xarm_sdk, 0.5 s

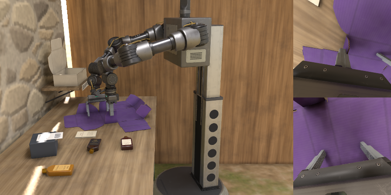R 593 -57 17, -3 34 -94, 100 9 0, 110. L 522 99 64, 0 1 -100, 9 -100 -1, 0. Base. Camera 652 1682 617, -20 -94 -28, -98 22 -2
right.set_servo_cartesian([593.1, -56.8, 17.3, 180.0, -20.0, 95.0])
right.set_gripper_position(849)
left.set_servo_cartesian([521.9, 99.4, 64.4, -179.7, 0.0, 4.9])
left.set_gripper_position(0)
base.move(0.0, 0.0, 0.0)

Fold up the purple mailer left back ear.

right.set_servo_cartesian([592.6, -57.7, 6.1, 180.0, -19.7, 94.8])
right.set_gripper_position(850)
left.set_servo_cartesian([527.4, 59.1, 35.1, -179.9, 0.0, 4.9])
base.move(-0.1, 0.0, 0.0)
